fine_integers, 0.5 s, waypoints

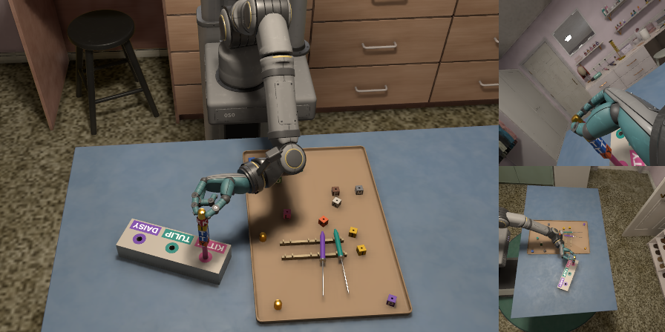R 651 -114 1017, 92 -40 -4, -40 -92 1, 2, tips 12 29 104, 13 52 105, 5 37 54. Base. Camera 1356 -87 1852, -70 6 -71, 8 100 0
65148,-11428,101705,20359,-4166,19584,238,1169,2947,10358,1292,5200,10487,541,3690,5375,0,0,0

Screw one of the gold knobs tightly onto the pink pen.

64949,-11412,101705,21673,-2152,20650,200,1196,2919,10370,1304,5282,10482,536,3689,5356,-2,-11,7
